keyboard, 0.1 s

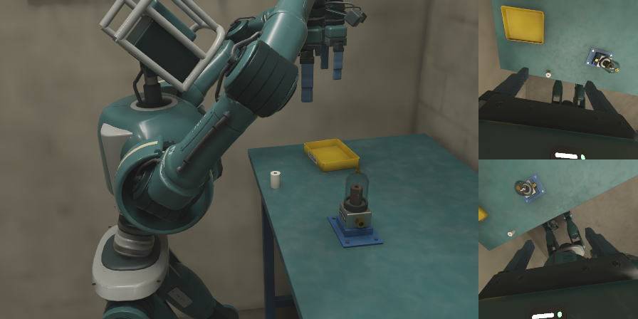R 121 254 880, 0 100 0, -13 0 -99, 100. L 235 311 1239, 0 100 0, 11 0 -99, 110. Base. Camera 670, -2 42 91, 100 5 0

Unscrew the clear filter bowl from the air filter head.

R> d7 f9 w6 e11
